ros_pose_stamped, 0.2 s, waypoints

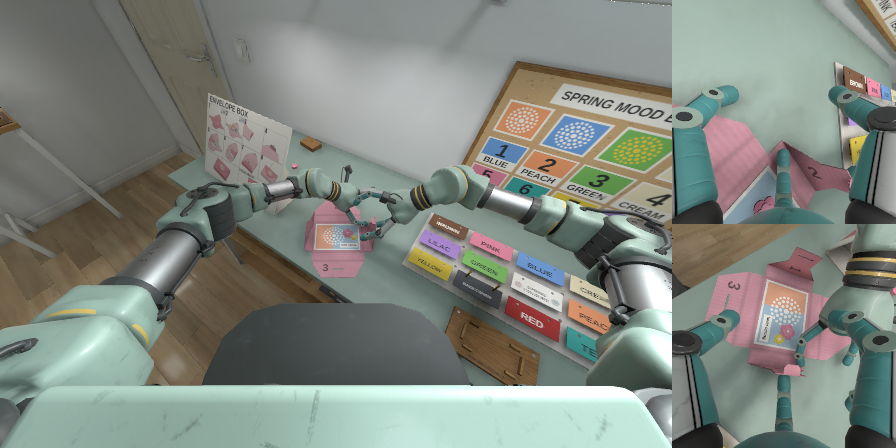R 502 -92 117, 12 71 -69, 97 -23 -6, 105, tips 0 -60 147, 52 30 147, -53 31 146. L 625 -109 45, 21 -75 -63, -1 -65 76, 104, tips 0 60 147, 52 -30 146, -51 -31 147. Base. Head 0 52. Camera 101 -1 620, 61 0 -79, 0 -100 0
right_pose: {position: {x: 0.5022, y: -0.0915, z: 0.1172}, orientation: {x: -0.728, y: -0.563, z: -0.287, w: 0.265}}
right_gripper: {position: 0.1047}
right_thumb: {thumb_x: 0.0000, thumb_y: -0.0601, thumb_z: 0.1469}
right_index: {index_x: 0.0520, index_y: 0.0298, index_z: 0.1471}
right_middle: {middle_x: -0.0529, middle_y: 0.0306, middle_z: 0.1465}
left_pose: {position: {x: 0.6252, y: -0.1094, z: 0.0453}, orientation: {x: 0.902, y: 0.039, z: 0.098, w: 0.419}}
left_gripper: {position: 0.1044}
left_thumb: {thumb_x: 0.0000, thumb_y: 0.0603, thumb_z: 0.1466}
left_index: {index_x: 0.0525, index_y: -0.0304, index_z: 0.1462}
left_middle: {middle_x: -0.0512, middle_y: -0.0305, middle_z: 0.1468}
base: {forward: 0.0000, left: 0.0000, turn_left: 0.000}
head: {pan: 0.000, tilt: 0.907}

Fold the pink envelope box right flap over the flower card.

right_pose: {position: {x: 0.5022, y: -0.0765, z: 0.1172}, orientation: {x: -0.714, y: -0.580, z: -0.292, w: 0.260}}
right_gripper: {position: 0.1034}
right_index: {index_x: 0.0523, index_y: 0.0299, index_z: 0.1471}
right_middle: {middle_x: -0.0515, middle_y: 0.0296, middle_z: 0.1464}
left_pose: {position: {x: 0.6232, y: -0.1094, z: 0.0393}, orientation: {x: 0.902, y: 0.044, z: 0.102, w: 0.418}}
left_gripper: {position: 0.1161}
left_thumb: {thumb_x: 0.0000, thumb_y: 0.0597, thumb_z: 0.1473}
left_index: {index_x: 0.0528, index_y: -0.0306, index_z: 0.1462}
left_middle: {middle_x: -0.0631, middle_y: -0.0435, middle_z: 0.1438}
base: {forward: 0.0002, left: 0.0003, turn_left: 0.000}
head: {pan: -0.002, tilt: 0.906}
